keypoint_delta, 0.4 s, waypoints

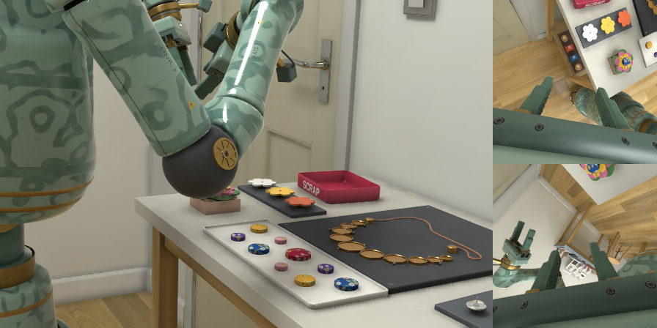R -60 147 1236, -47 59 65, -24 62 -74, 46. L -114 181 1519, 36 91 -22, -18 -17 -97, 66. Base. Camera 386, 1 23 97, 100 -4 0

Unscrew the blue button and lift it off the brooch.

R469490551558573469525533460 L520490482517527570456495572 B500500500
